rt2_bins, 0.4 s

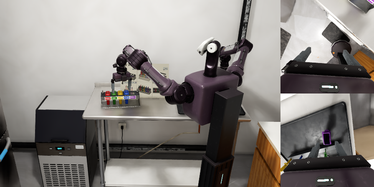R 409 -574 165, 0 0 -100, -71 -70 0, 52. L 440 357 291, 2 4 -100, -2 -100 -4, 110. Base. Camera -1102 1132 1067, 78 -47 -42, -51 -86 0

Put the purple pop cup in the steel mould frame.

0 130 127 118 129 128 126 135 128 127 128 128 128 128 0 128 128 128
